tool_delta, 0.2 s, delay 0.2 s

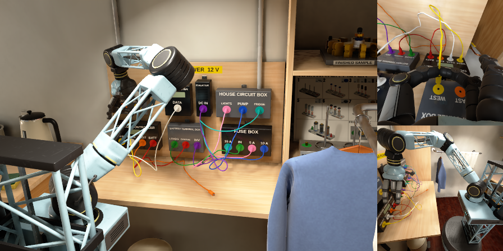R -296 537 1643, 10 98 19, -98 6 19, 0, tips 0 -13 159, 30 98 175, 0 7 161, -30 98 175. Base. Camera 836, -2 35 94, 100 5 0

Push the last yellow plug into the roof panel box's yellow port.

R487501519500499499500t500506496i500511493m500490494r500512493 B500500500
